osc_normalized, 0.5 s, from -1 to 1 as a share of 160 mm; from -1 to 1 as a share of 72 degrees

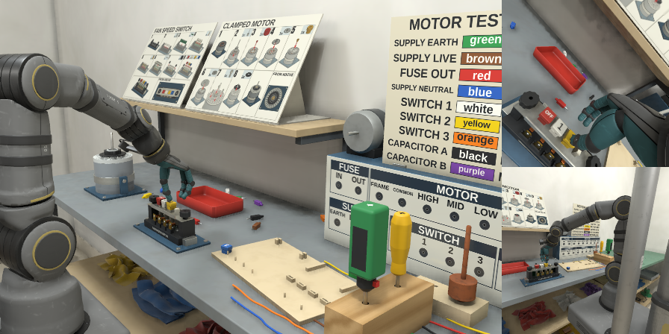R 432 179 104, 0 0 -100, 100 0 0, 24, tips 12 21 105, 20 57 105, 6 57 105. Base. Camera -135 -810 442, 61 76 -23, 78 -63 0

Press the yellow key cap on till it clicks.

[0.002, -0.003, -0.085, 0.000, 0.000, 0.000, 0.40, 0.000, 0.000, 0.000, 0.000, 0.000, 0.000, 0.000, 0.000, 0.000, 0.000, 0.000, 0.000]
